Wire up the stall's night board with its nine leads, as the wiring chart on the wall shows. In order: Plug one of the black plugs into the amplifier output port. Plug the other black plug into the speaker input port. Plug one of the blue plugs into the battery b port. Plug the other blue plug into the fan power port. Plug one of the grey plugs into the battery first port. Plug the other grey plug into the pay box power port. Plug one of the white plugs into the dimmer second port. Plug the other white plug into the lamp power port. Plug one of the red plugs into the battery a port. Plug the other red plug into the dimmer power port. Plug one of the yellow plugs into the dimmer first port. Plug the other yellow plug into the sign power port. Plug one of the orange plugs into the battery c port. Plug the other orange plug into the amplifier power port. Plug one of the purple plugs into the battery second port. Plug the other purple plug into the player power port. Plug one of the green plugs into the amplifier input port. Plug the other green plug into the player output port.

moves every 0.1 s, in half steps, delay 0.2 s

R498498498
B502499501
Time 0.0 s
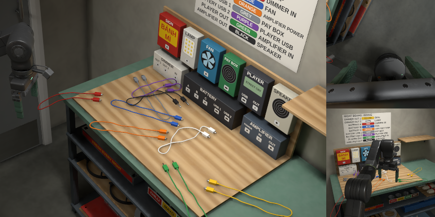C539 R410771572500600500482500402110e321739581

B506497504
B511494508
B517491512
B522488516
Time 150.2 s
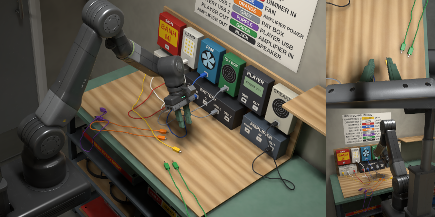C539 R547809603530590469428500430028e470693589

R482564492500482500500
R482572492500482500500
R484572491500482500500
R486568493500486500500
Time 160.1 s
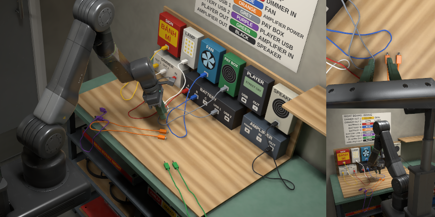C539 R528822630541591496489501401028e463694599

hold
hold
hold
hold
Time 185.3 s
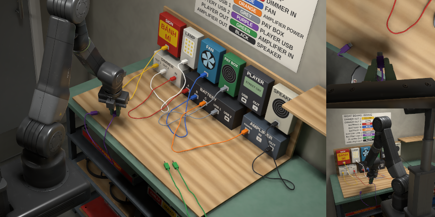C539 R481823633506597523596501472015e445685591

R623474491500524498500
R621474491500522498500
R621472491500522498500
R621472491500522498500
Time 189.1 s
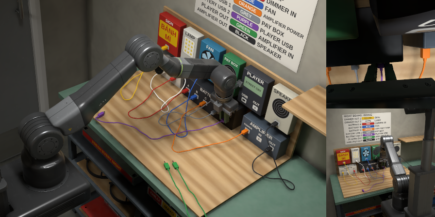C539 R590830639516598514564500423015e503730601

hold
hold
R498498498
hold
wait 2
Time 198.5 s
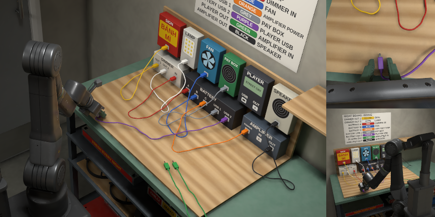C539 R463838647540580544574500433028e427719567

hold
R500498500500500500472
hold
hold
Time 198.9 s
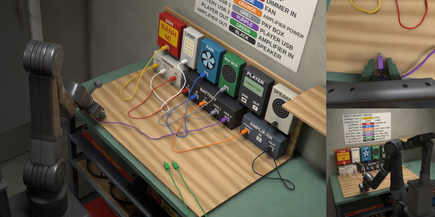C539 R464839647539580544575500433028e428719568

hold
hold
hold
hold
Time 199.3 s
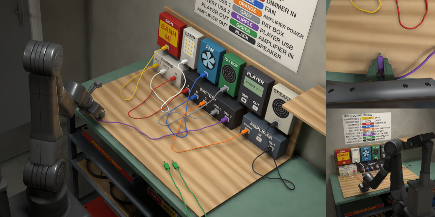C539 R463838647540581544575500433011e427719568

hold
R508480498
R516456498502500500500
R524432497
R530416497500500500500
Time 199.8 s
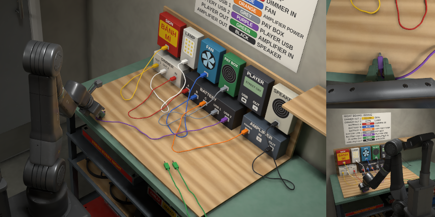C539 R464837647539580544575500433011e427719566

R536404498498500502500
R546396496501500506500
R557398491502500510500
R571406488504500516500
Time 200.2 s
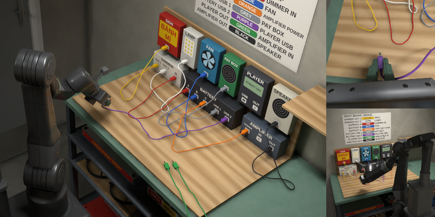C539 R471819647538580545575501434011e424718551

R587434484508500525500
R601470477512500534500
R611492475517500539500
R612496477521500540500
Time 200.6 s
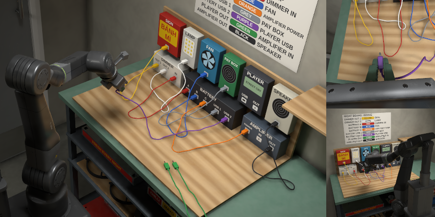C539 R486800644527583549574514435011e421718544

R612496477523502540500
R611496475525504539500
R613496474529506538500
R614494476533508538500
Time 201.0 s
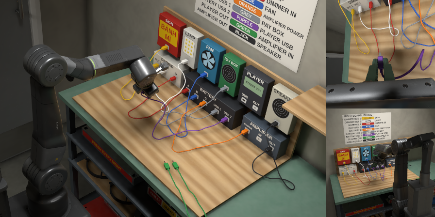C539 R510799639502579561564546439011e434719558

R614492476535510537500
R615490474537512537500
R615490474539514534500
R616490476540516532500
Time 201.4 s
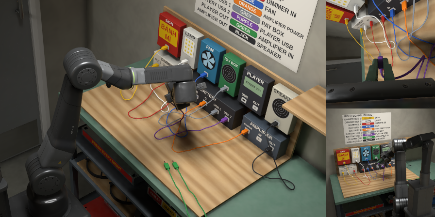C539 R536797633485560579543576451011e461725565

R617490475542518531500
R619488475544518529500
R618498488540518524500
R615514509533516519500
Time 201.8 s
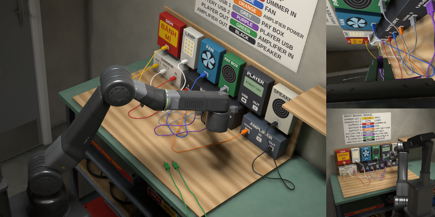C539 R563795627483529594517595474011e487739561

R599528529523512513500
R579534541514508507500
R554530541
R530522532500504502500
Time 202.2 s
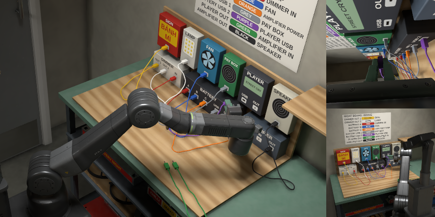C539 R588798627491503600501600497011e507757559

R513510522
R502502510
R497500505500500500500
hold
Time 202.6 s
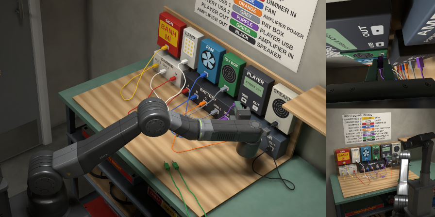C539 R597803633494500600500600500011e514767563

hold
hold
hold
R494498501
hold
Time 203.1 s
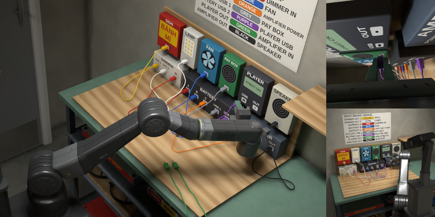C539 R597803634494500600500600500011e514767563

hold
hold
R506496509500498500500
R514496515500496500500
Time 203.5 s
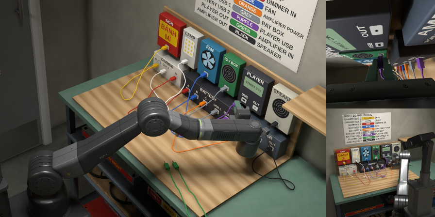C539 R597803634494500600500600500011e514767563

R514500517
R511498512
R511496512
R513496513
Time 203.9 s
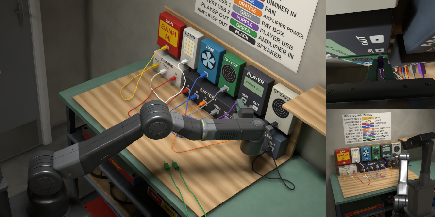C539 R600803637492500600499600500011e516771564

R516496517
R514496517
R509496514
R507496511
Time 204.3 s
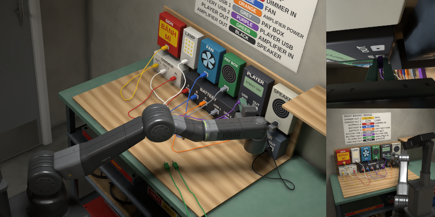C539 R603803638491500600499600499011e518775565

R501496506
R497496503
hold
R497496503
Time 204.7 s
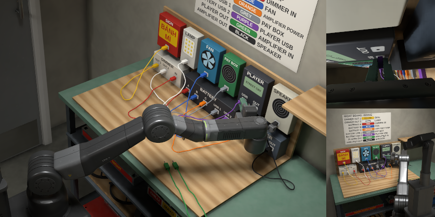C539 R603803638491500600499600500011e518776566

R497496503
hold
R496498501
hold
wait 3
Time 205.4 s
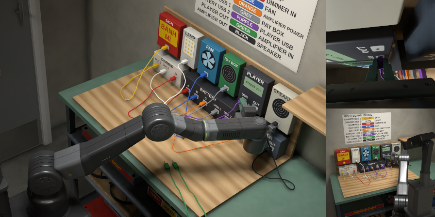C539 R603803638492500600499600500011e518774566

hold
hold
hold
R496498501500500500517
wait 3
R498498498
R499496486
R499492467
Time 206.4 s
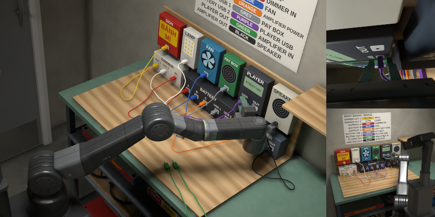C539 R602803639492500600499600500028e518774566

R488470449500500498500
R475440436
R454424433
R432426437
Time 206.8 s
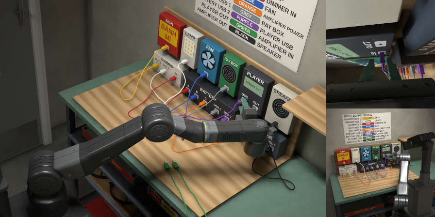C539 R602801632492500600500600500028e517771562

R418442437
R407462433
R402480428
R400492428
